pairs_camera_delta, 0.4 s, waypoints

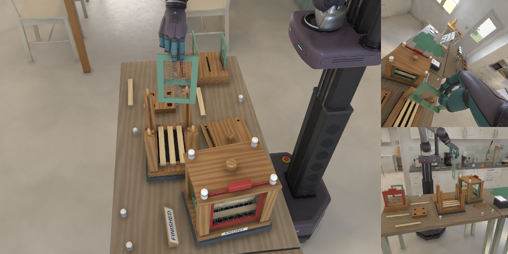R -38 -212 1036, -6 70 71, -6 71 -70, 4, tips 15 37 124, 25 55 126, 6 56 125, -10 41 61, -22 40 55. Base. Camera 1915, 0 -70 -72

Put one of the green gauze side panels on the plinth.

position x=-14 y=+65 z=-25 rotation rx=+0.2 ry=-6.5 rz=-5.6 grip=-4 thumb thumb_x=+1 thumb_y=+6 thumb_z=-2 index index_x=-1 index_y=-3 index_z=-1 middle middle_x=+0 middle_y=-3 middle_z=-1 ring ring_x=+0 ring_y=+0 ring_z=+0 little little_x=+0 little_y=+0 little_z=+0 | base forward=+0 left=+0 turn_left=+0.0
